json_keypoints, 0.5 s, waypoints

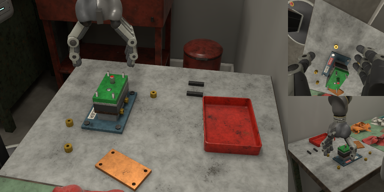R 443 122 99, 0 0 -100, 89 45 0, 119, tips 0 -75 176, 30 67 178, 0 67 178, -30 67 178. Base. Camera 780 -533 512, -26 75 -60, 95 31 -3
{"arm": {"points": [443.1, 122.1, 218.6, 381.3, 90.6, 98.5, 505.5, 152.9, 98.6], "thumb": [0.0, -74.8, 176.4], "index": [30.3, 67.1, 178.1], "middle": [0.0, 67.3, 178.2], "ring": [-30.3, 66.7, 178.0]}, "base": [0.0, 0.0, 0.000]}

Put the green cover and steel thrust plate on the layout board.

{"arm": {"points": [464.2, 87.2, 270.2, 415.1, 69.7, 150.1, 513.7, 104.2, 150.3], "thumb": [0.0, -58.9, 176.1], "index": [30.3, 48.3, 178.0], "middle": [0.0, 48.3, 178.1], "ring": [-30.3, 47.9, 177.9]}, "base": [0.6, 0.0, 0.001]}
